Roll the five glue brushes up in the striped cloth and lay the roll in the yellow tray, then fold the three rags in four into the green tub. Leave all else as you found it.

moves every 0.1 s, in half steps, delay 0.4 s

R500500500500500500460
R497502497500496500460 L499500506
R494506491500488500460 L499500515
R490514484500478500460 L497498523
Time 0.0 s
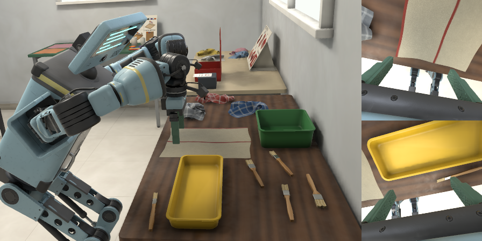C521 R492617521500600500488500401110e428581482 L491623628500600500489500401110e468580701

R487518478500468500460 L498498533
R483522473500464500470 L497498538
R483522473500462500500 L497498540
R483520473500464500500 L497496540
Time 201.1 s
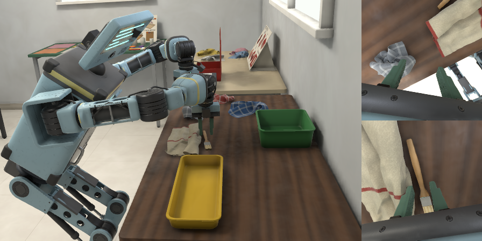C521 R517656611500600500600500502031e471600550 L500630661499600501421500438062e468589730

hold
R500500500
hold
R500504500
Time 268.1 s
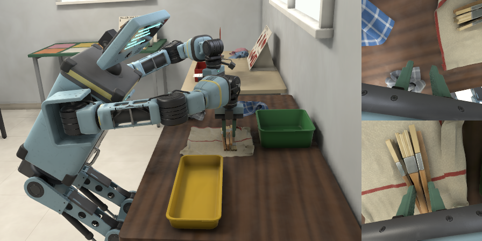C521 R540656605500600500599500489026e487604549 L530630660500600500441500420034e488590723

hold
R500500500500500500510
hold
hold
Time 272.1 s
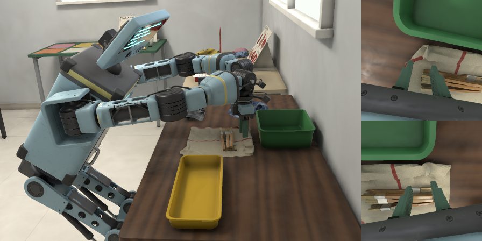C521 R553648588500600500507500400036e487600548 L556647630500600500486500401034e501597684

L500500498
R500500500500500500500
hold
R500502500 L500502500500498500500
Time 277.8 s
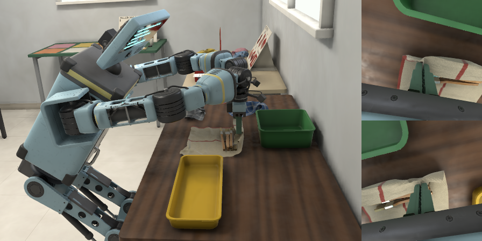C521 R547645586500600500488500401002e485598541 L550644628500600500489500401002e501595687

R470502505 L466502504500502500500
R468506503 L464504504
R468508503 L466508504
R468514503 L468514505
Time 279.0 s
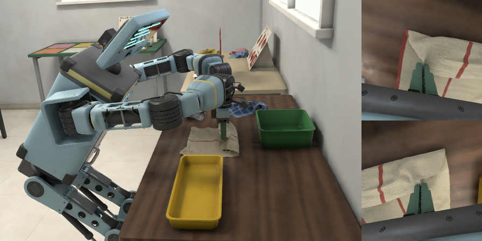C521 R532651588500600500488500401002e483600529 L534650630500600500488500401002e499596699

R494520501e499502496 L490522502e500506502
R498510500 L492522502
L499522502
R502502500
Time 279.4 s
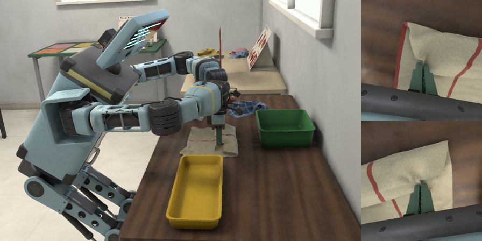C521 R528657588500600500488500401002e482603527 L531656631501600500488500401002e499599701

hold
hold
hold
R504502499
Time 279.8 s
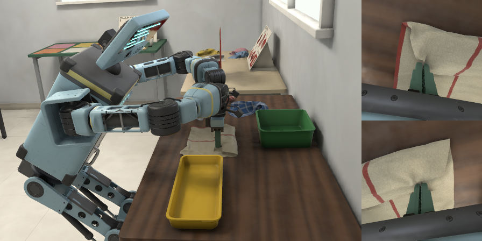C521 R528659588500600500488500401002e482603526 L530656630501600499488499401002e499599702

hold
R504502501
hold
hold
R502502500
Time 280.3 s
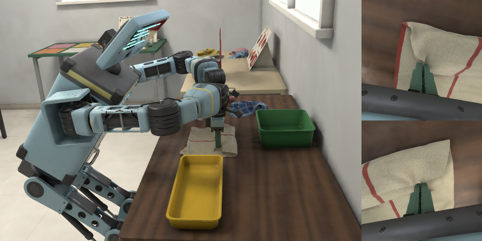C521 R528659588500600500488500401002e482603526 L530656630501600499488499401002e499599702

R502502500500500500528 L500518502503500503528
L500514502
L502508501
L500504500
L500504498
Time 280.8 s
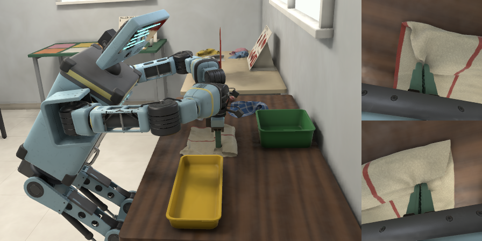C521 R528659588500600500488500401002e482603526 L529656631501600499488499401002e499599702

hold
hold
hold
hold
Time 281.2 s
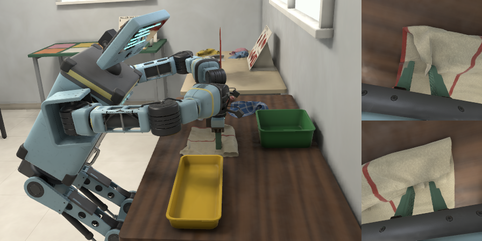C521 R528659588500600500488500401030e482603526 L529656631500600500488500401030e499599702

hold
R498500500
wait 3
R502486500500500500504 L500492498502500500504
R500470498 L498480499
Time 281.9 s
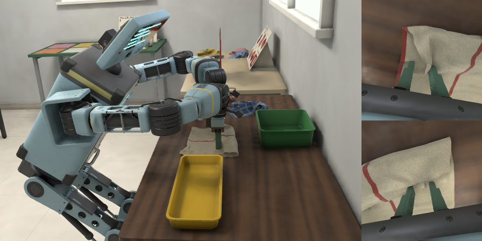C521 R528659588500600500488500401030e482603526 L530656631500600500488500401030e499598702

R493454497 L495464497
R485446495 L488456501
R470452493 L474460504
R452466489 L463472507
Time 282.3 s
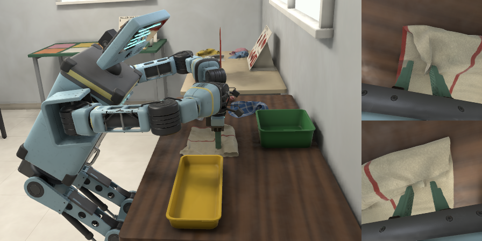C521 R528657588500600500488500401034e482603526 L529654631500600501488501401034e499598702

R441478487e479480462 L457482510e489480523
R437484486 L455488511e491484521
R448488490 L461492509
R465494492 L473496506
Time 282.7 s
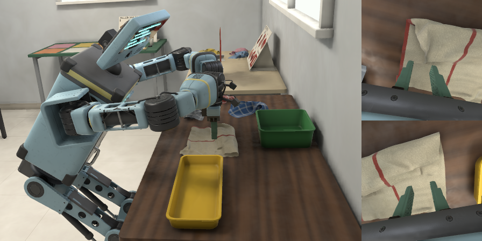C521 R523647587500600500488500401034e480598524 L525646631500600501488501401034e498594703

R483498496 L486498503
hold
hold
hold
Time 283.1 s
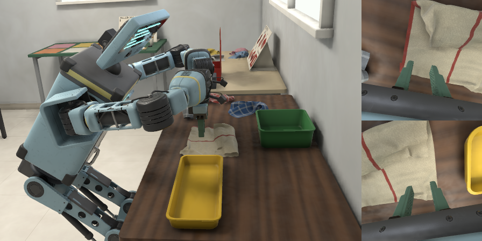C521 R511644584500600500488500401034e476594516 L516644633500600501488501401034e496592707

R497512503 L496512501
R493524506 L492524502
R490538511 L490538502498500500500
R489546513 L488546503
R488554511 L488552503
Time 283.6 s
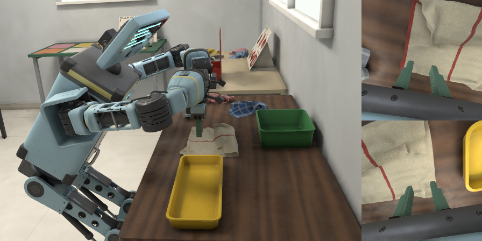C521 R510643584500600500488500401034e475594515 L516644633500600501488501401034e496591708

R492554508 L490550500e502518501
R495544505 L496540499
R498530500 L498528500
R500516500 L498516500
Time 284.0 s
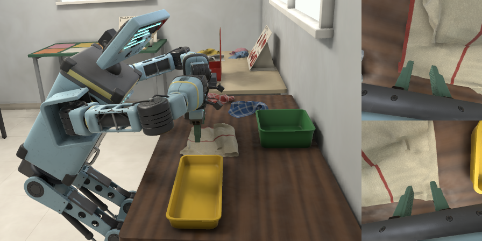C521 R508651586500600500488500401034e476598516 L513651634500600500488500401034e496595709

hold
hold
hold
hold
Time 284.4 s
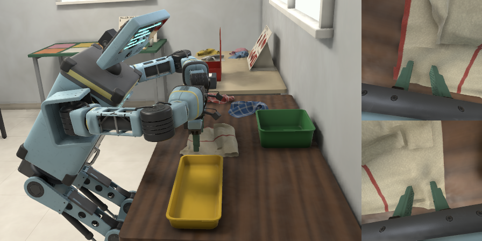C521 R507660587500600500488500401034e477603516 L512660634500600500488500401034e496599710

hold
R500502500 L502502500
R500506500 L500504500
R500508500 L500508500
R500506500 L500508500
R500506500 L500506500
R500508500 L500508500
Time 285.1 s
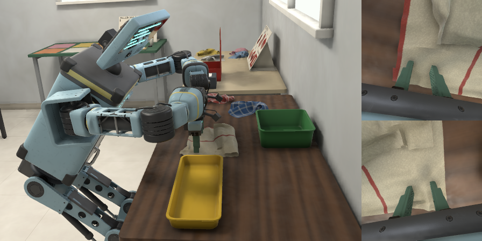C521 R507661587500600500488500401034e477604516 L512661634500600500488500401034e496599710

hold
hold
R500508502500500500493 L500508500500500502493
R501508504 L499506496
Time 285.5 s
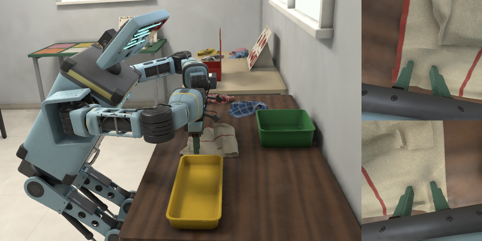C521 R507662587500600500488500401034e477604516 L512661634500600500488500401034e497600710

R501508506500500500493 L499506494500500500493
R501506506 L499506494
R499506506500500502493 L499508494500500500493
R500506508 L499508494
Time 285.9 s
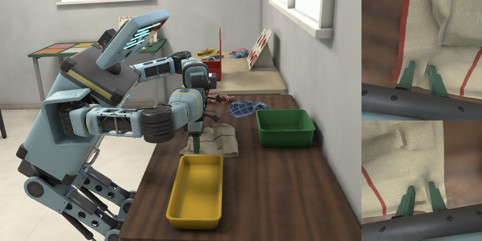C521 R507662587501600499488500401027e477604516 L512661634500600500488500401027e497600710

R499508506502500500495 L499506496500500502495
hold
R500508500500500502497 L500508498500500500497
hold
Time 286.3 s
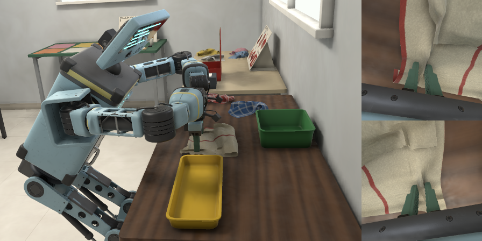C521 R507662588500600499488499401014e478604517 L512661632500600499488500401014e497600709

R500508500500500500497 L500508502500500502497
hold
hold
L500508502502500500504
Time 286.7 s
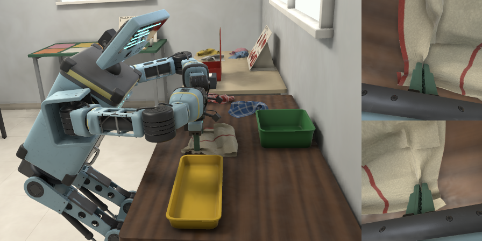C521 R507662589500600500488500401003e478604518 L512661632500600499488499401002e497600708

R500504498 L500502502
R501496498500500502504 L502496501
R502482500 L504484501
R504468499498500500500 L504470501
R505464497 L506464501
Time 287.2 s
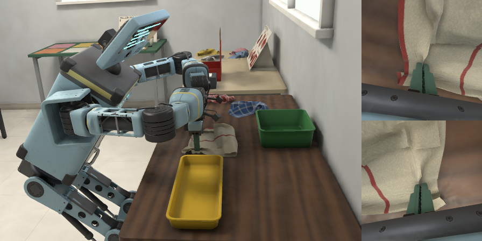C521 R507662589501600500488500401002e478604518 L512661632500600499488499401002e497600708

R510464498 L510464500502498500500
R516464496 L515468501
R519466495 L518472500
R524470496 L522474499
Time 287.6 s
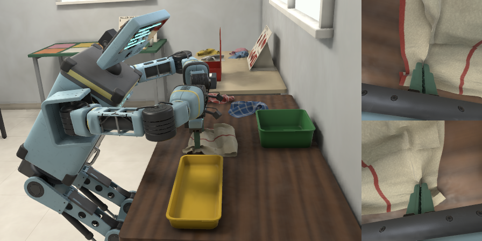C521 R508658589500600500488500401002e478603518 L513658632500600500488500401002e497599708

R528476495 L526476498
R528480495 L524482498
R521484495 L518488500
R514490497 L513492501
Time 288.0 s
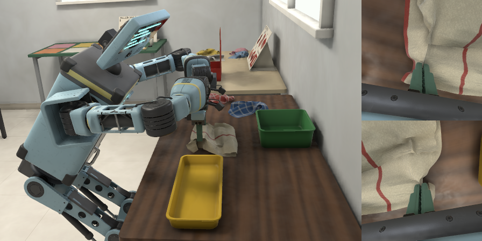C521 R511651589500600500488500401002e478599519 L515651631500600500489500401002e497596707

hold
hold
hold
hold
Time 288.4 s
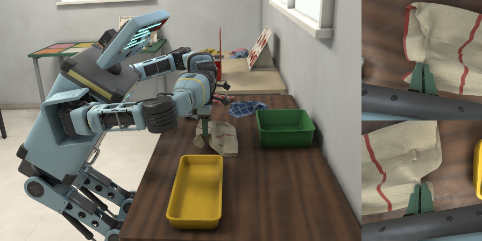C521 R516646588500600500488500401002e479598521 L520647631500600500489500401002e497594705

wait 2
R498504499 L496506501
R494508499 L490510502
R488514501e499498496 L484514502e499500506
R484518504 L482518502500502500500e497498507
